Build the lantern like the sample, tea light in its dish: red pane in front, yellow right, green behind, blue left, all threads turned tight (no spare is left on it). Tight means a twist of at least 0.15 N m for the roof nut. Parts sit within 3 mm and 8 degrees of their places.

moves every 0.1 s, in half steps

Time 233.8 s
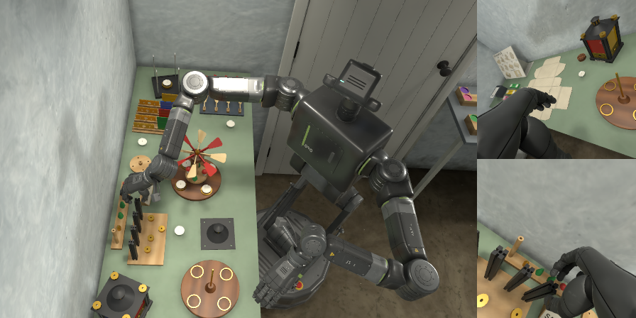C555 R446840434500600500400500498029t515525624i524569625m506569625r490540566l478539560e493767508 L559807350500600500574500567096t515512623i521394624m504394625r487393622l472396602e653770344

R503524501i500496500m500495500
R501516502t500505500i500496500m500495500
Rt500504500i500496500m500495500
Rt500504500i500496500m500495500
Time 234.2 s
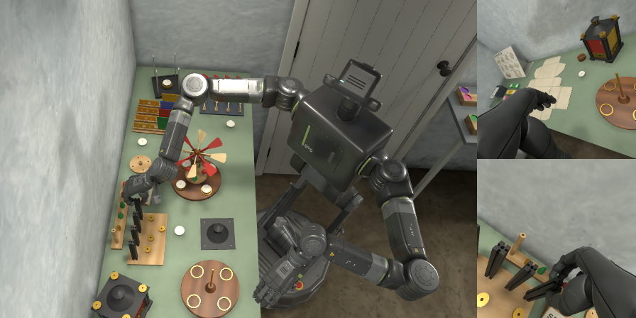C555 R446843434500600500400500498018t515531624i524564625m506563625r490540566l478539560e493769507 L559807350500600500574500567096t515512623i521394624m504394625r487393622l472396602e653770344

Rt500504500i500496500m500495500
Rt500499500i500496500m500499500
Ri500495500
Rt500506498i499499499m500497498r500500499l501500499
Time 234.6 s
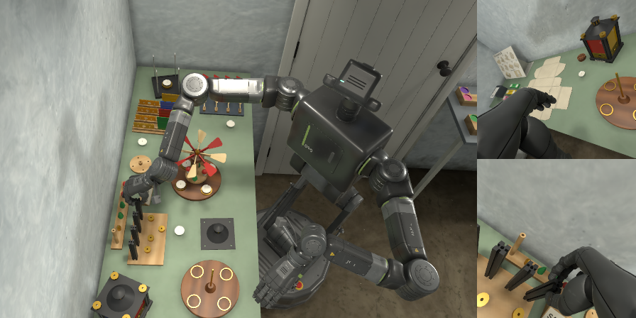C555 R446843434500600500400500498016t515529625i524560626m506561626r490540566l478539560e493769507 L559807350500600500574500567096t515512623i521394624m504394625r487393622l472396602e653770344

Rt501514496i499497498m500494497r500500497l501500498
Rt502520494i499495498m500491497l501500497
R503492501i499493498m499491497r500500497
R503480501r500500497l501500497
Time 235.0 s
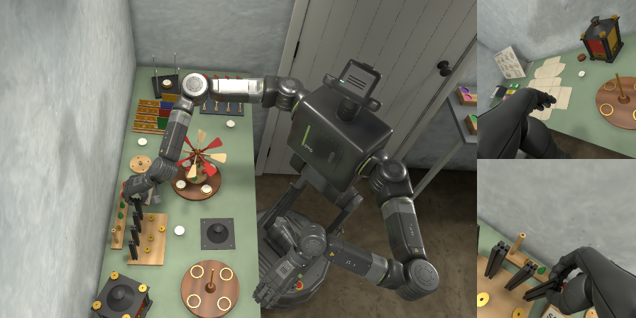C555 R446842434500600500400500498013t515533624i524561625m506560626r490540563l479539557e493769507 L559807350500600500574500567096t515512623i521394624m504394625r487393622l472396602e653770344

R503470501m499491496r500500497
R503466501r500500497l501500498
R502458504r500500497l500500498e500476504
R502446508
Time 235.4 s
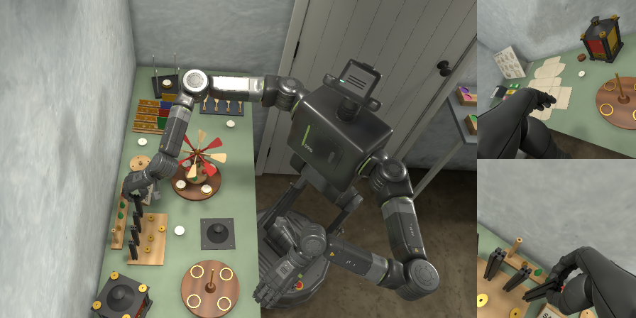C555 R446835435500600500400500498013t515533624i524561625m506560625r490540560l479539554e493766509 L559807350500600500574500567096t515512623i521394624m504394625r487393622l472396602e653770344

R503436528500502500500i499492497r500501497l500500498
R508438561502508499500
R509444589500514500500
R511454606500522500500i499493498r500501499l500501499
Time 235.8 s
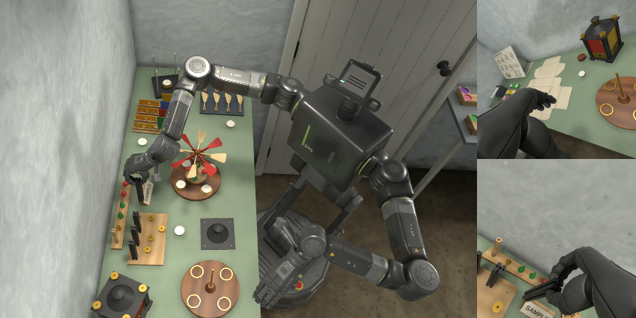C555 R447825445500600500400500503013t515533624i524561625m506560625r490541557l479539552e494761519 L559807350500600500574500567096t515512623i521394624m504394625r487393622l472396602e653770344

R511468611500526500500
R513474612502526499500e522492581
R512476613502524499500r499501499l500501499
R513478612502522499500
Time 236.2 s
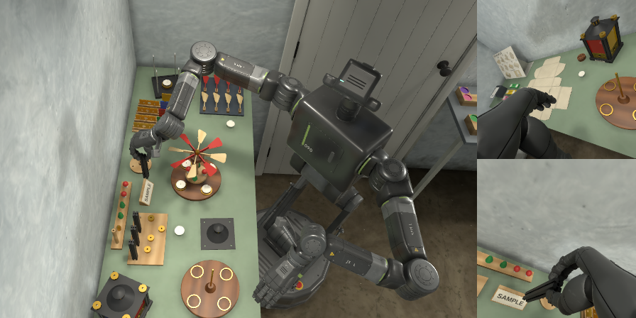C555 R449819470500600500403500523013t515533624i524561625m506560625r490542557l478541551e499760537 L559807350500600500574500567096t515512623i521394624m504394625r487393622l472396602e653770344

R512478614500522500500
R512478614500522500500
R512478614500522500500
R513478612502522499500
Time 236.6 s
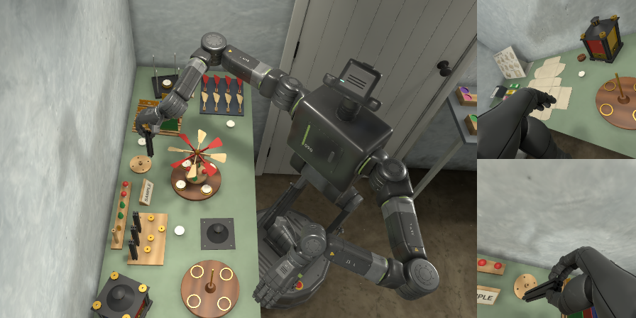C555 R451815491500600500407500536013t515533624i524561625m506560625r490542556l478541551e508763554 L559806350500600500574500567096t515512623i521394624m504394625r487393622l472396602e653770344

R513478612502524499500
R513476612500524500500
R513478612500522500500
R513478612500522500500
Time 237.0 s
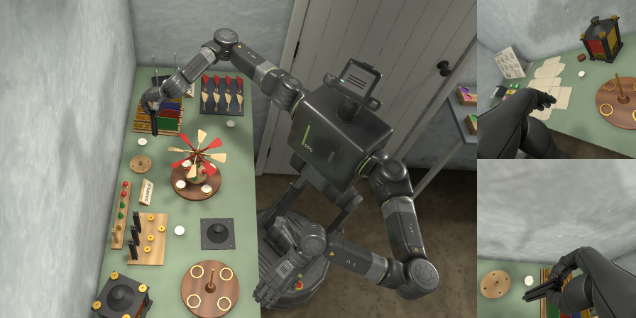C555 R454811516500600500414500552013t515533624i524561625m506560625r490542556l478541551e519768568 L559807350500600500574500567096t515512623i521394624m504394625r487393622l472396602e653770344

R513478612502522499500
R512476613502522499500e556530541
R512476613500522500500
R512478610500522500500
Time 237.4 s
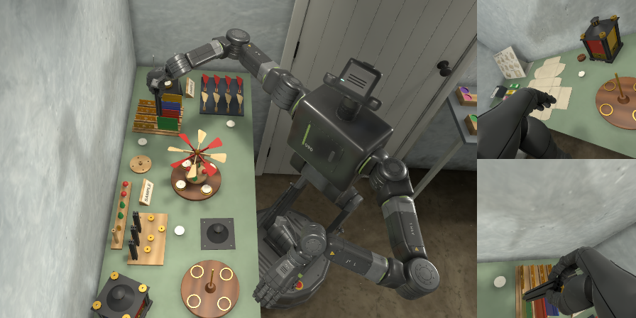C555 R456807540500600499424501565013t515533624i524561625m506560625r490542556l478541551e530774577 L559806350500600500574500567096t515512623i521394624m504394625r487393622l472396602e653770344

R512478610502522499500
R511478611502524499500
R512478610500524500500
R512478610501522502500t500516495r500501499l500501500e534520514
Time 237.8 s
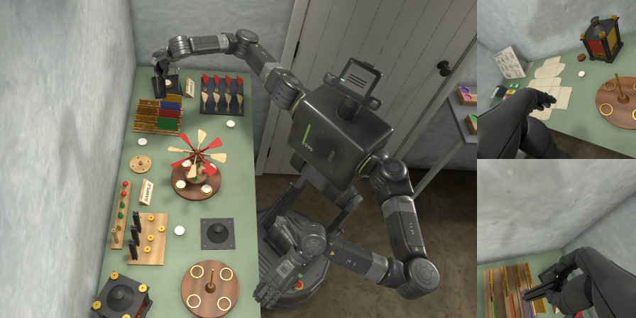C555 R458803562501600499435501576013t515533624i524561625m506560625r490542556l478541551e539777581 L559806350500600500574500567096t515512623i521394624m504394625r487393622l472396602e653770344

R512476613501522502500
R512476613502522499500
R513476612502522499500
R513478612502524499500
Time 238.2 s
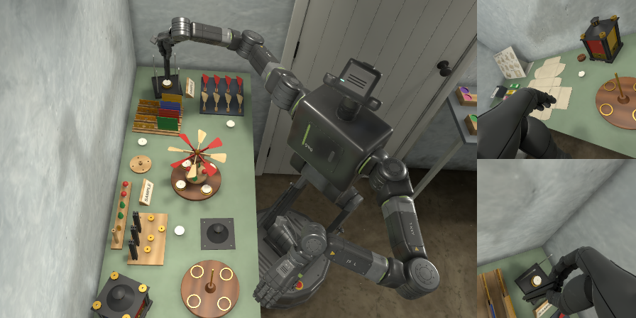C555 R460799586501600499447501585013t515533624i524561625m506560625r490543556l478542551e544779583 L559806350500600500574500567096t515512623i521394624m504394625r487393622l472396602e653770344

R511478611501524502500
R510478609501522502500e503498501
R511480611503524501500e495496498
R511484611502526499500e487490496
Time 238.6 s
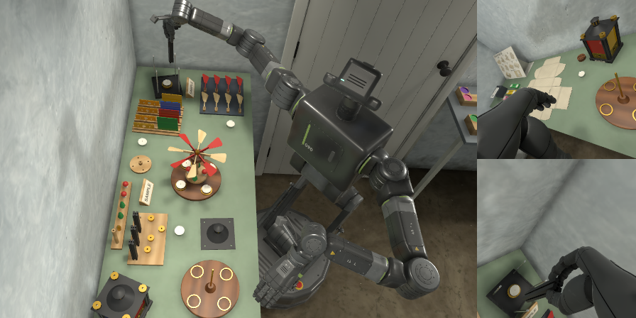C555 R462795609500600499462501593013t515533624i524561625m506560625r490543556l478542551e545778584 L559806350500600500574500567096t515512623i521394624m504394625r487393622l472396602e653770344

R511492606502526499500
R510504596503520501500
R507516572503514501500
R504526543
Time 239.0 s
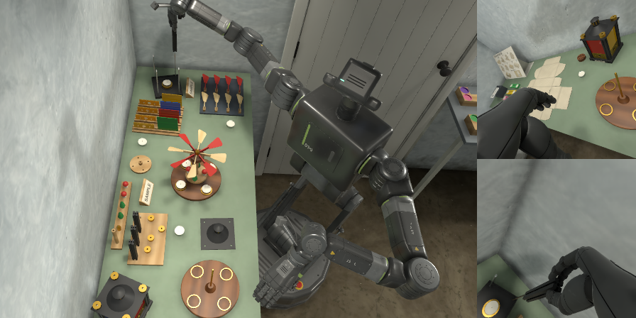C555 R464797626501600499474501596013t515533624i524561625m506560625r490543556l478542551e542776583 L559806350500600500574500567096t515512623i521394624m504394625r487393622l472396602e653770344

R500522518
R500512504
hold
hold
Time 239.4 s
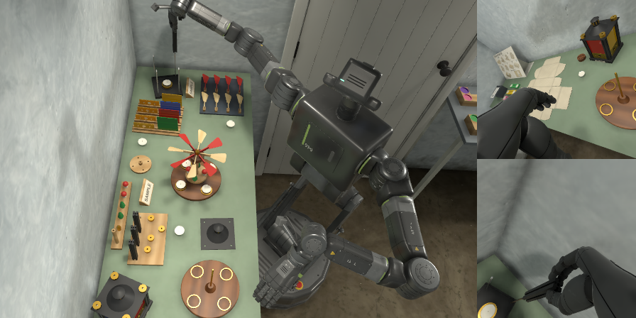C555 R464800629500600500475500597013t515533624i524561625m506560625r490543556l478542551e543777583 L559806350500600500574500567096t515512623i521394624m504394625r487393622l472396602e653770344

hold
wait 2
R499496494
R498494492
hold
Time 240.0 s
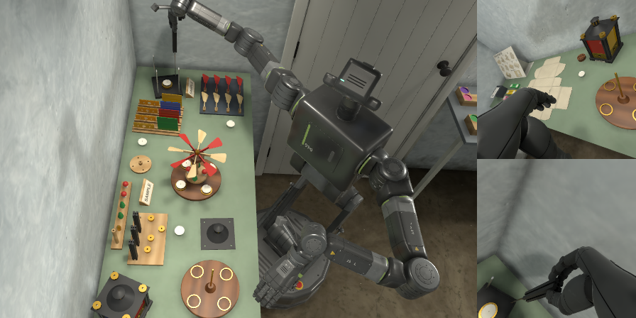C555 R464800628500600500475500597013t515533624i524561625m506560625r490543556l478542551e543777583 L559806350500600500574500567096t515512623i521394624m504394625r487393622l472396602e653770344

hold
hold
R500498496
R500504496503498501500
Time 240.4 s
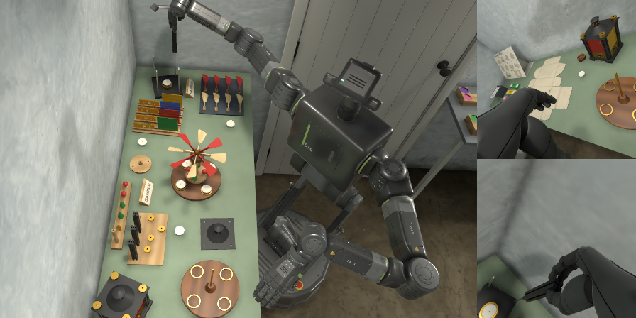C555 R464800628500600500474500597013t515533624i524561625m506560625r490543556l478542551e543777583 L559806350500600500574500567096t515512623i521394624m504394625r487393622l472396602e653770344

R502508495504496500500
R503508496
R501508497
R501508497t502516495m500490496
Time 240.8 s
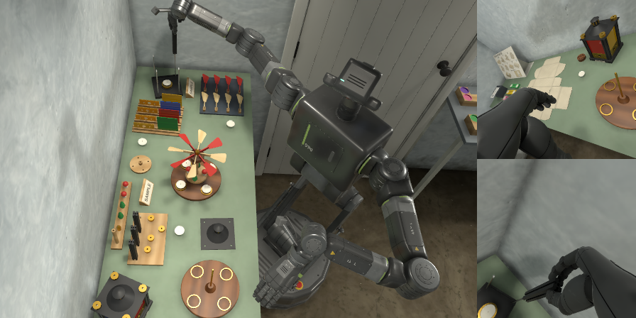C555 R464803628500600502473499596013t515533624i524561625m506560625r490543556l478542551e544778584 L559806350500600500574500567096t515512623i521394624m504394625r487393622l472396602e653770344

R501508497
R501508497
R499506498
R501502497
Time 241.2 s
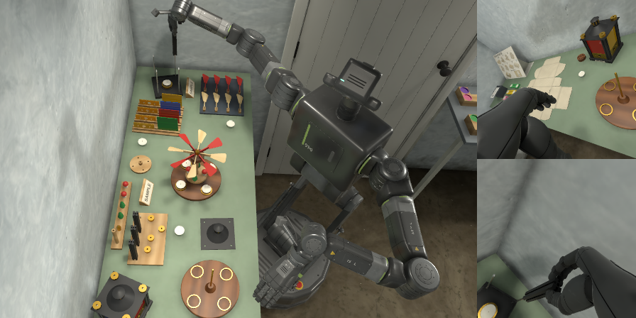C555 R464805628500600502473499596013t516532624i524561625m507560625r490543556l478542551e545778584 L559806350500600500574500567096t515512623i521394624m504394625r487393622l472396602e653770344

hold
R501498497
hold
hold
R500510496
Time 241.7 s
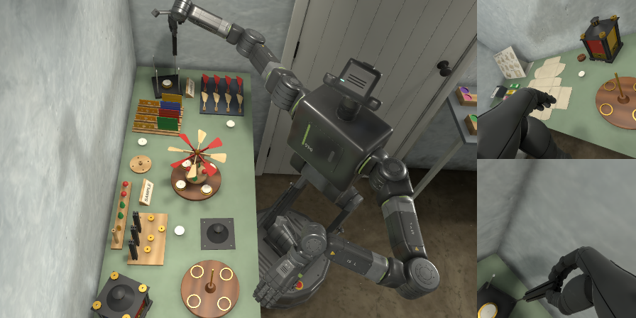C555 R464805628500600502473499596013t516532624i524561625m507560625r490543556l478542551e545778584 L559806350500600500574500567096t515512623i521394624m504394625r487393622l472396602e653770344

R501522497502498499500
R501532497
R501536497
R501548497
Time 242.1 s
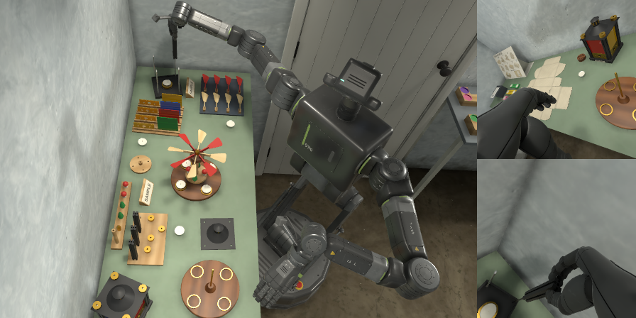C555 R464811628501600502472498596013t516532624i524561625m507560625r490543556l478542551e546780584 L559806350500600500574500567096t515512623i521394624m504394625r487393622l472396602e653770344

R501560497e508522498
R501566497e507526496
R501568497
R501570497
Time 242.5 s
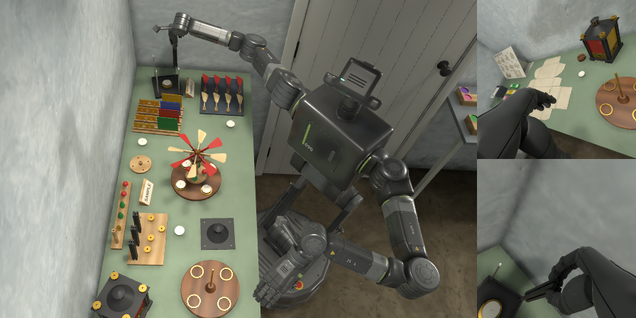C555 R464825628501600502472498596013t516532624i524561625m507560625r490543556l478542551e548784584 L559806350500600500574500567096t515512623i521394624m504394625r487393622l472396602e653770344

R501568497
R501560497
R501546497
R499530498
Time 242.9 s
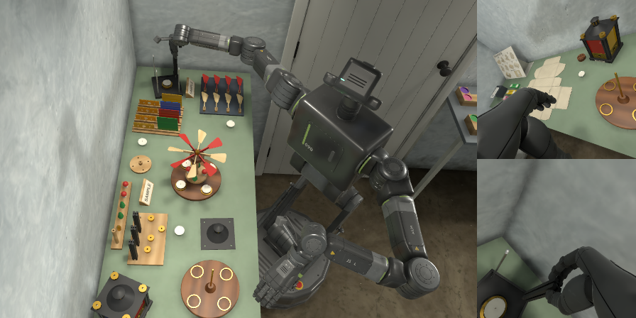C555 R464838628501600502472498596013t516532624i524561625m507560625r490543556l478542551e548787583 L559806350500600500574500567096t515512623i521394624m504394625r487393622l472396602e653770344

R499516498t500512496i499495498m499493496
R500510496t500504499i500498499m500497499
R500506496t500499500i500501500m500501500
R501502497t500499500i500502500
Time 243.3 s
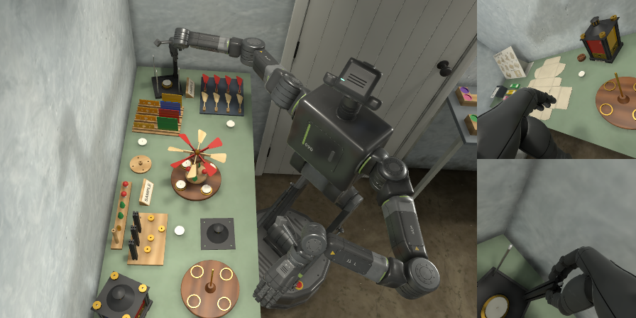C555 R464841628501600502472498596015t516531624i524561625m507561626r490543556l478542551e548788583 L559806350500600500574500567096t515512623i521394624m504394625r487393622l472396602e653770344

Rt500498500i500502500m500502500
Rt500498500i500503500m500502500
Rt500495500i500506501m500507500r500499501l500499501
Rr500499502l500500503
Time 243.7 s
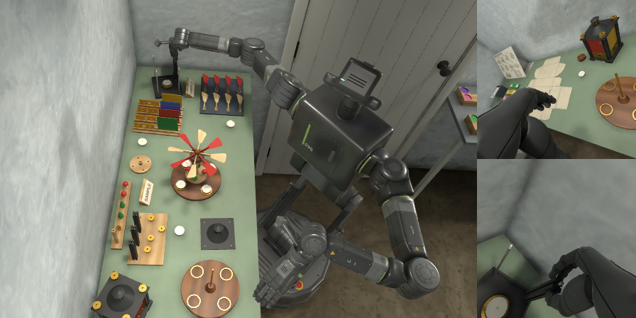C555 R464842628501600502472498596021t515528624i524565625m507564626r490543556l478542551e548788583 L559806350500600500574500567096t515512623i521394624m504394625r487393622l472396602e653770344

Ri500503500m499505500r500500505l500499504
Rr500499504l502497504
R501486497r500498507l501498505
R501468497r500499505l500500503
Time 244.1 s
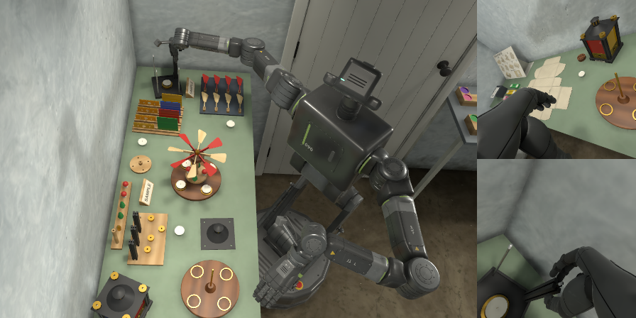C555 R464841628501600502472498596028t515525624i524568625m506569626r490541561l479539556e548788583 L559806350500600500574500567096t515512623i521394624m504394625r487393622l472396602e653770344

R500444496t500498500i500502500m500502500r500499504l500500503
R499426494r500500502
R496422470500496500500
R495434436500492500500e506498504
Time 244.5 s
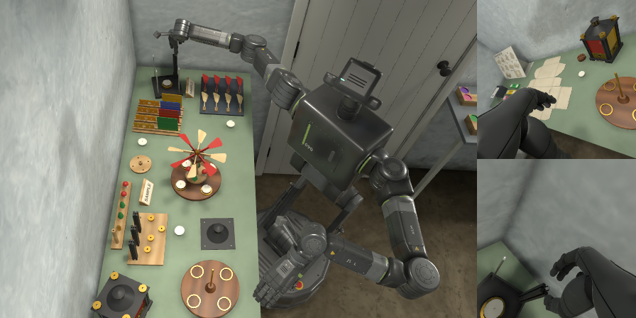C555 R464828626501600502471498596032t515524624i524570625m506571626r490540566l478539559e549784584 L559806350500600500574500567096t515512623i521394624m504394625r487393622l472396602e653770344

R493454405500486500500
R490472391500480500500
R489488385499476498500
R489496380499476498500
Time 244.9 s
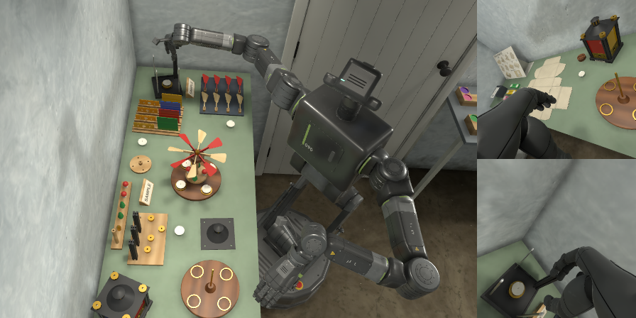C555 R462822606500600502459498591032t515523624i524570625m506571626r490540566l478539559e551785585 L559806350500600500574500567096t515512623i521394624m504394625r487393622l472396602e653770344

R489498380498478501500
R490500382498478501500e487500496
R490500382499478498500e479500493
R490500382499480498500e473498491
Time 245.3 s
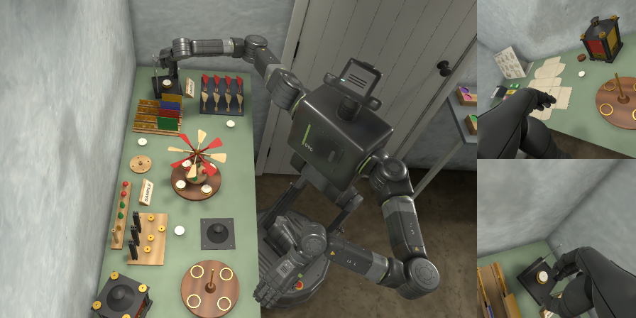C555 R460822582500600502446498584032t515523624i524570625m506571626r490540566l478539559e549785584 L559806350500600500574500567096t515512623i521394624m504394625r487393622l472396602e653770344

R490498382497480499500
R488498383498480501500
R490500386500480500500
R491500384499478498500
